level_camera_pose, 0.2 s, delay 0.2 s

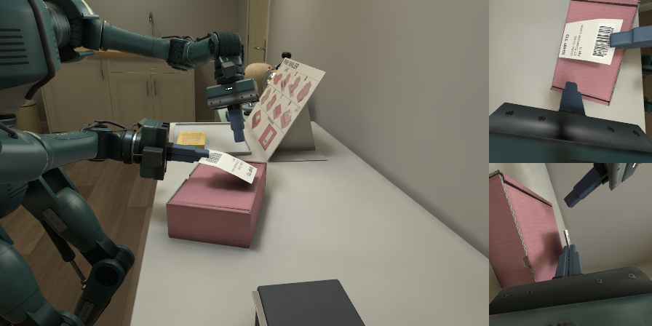R -76 251 631, 99 13 8, 13 -99 -2, 0. L -4 237 718, 18 91 -37, -95 26 15, 0. Base. Camera 1179, 1 39 92, 100 -3 0
R481563408599513508513401498000 L499559430518591463405526515000 B500500500

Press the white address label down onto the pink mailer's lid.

R479571408599513508513401498000 L500568410518591463405525516001
